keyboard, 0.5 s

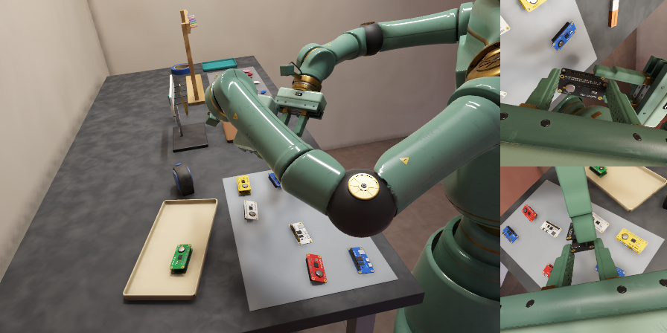R 46 402 743, -42 63 -65, -84 -1 54, 29. L 17 392 714, 34 78 53, 42 -63 65, 64. Camera 537, -5 53 85, 100 9 0

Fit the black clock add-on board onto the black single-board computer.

R> r2 w2 x10 L> r1 w1 i1 z24
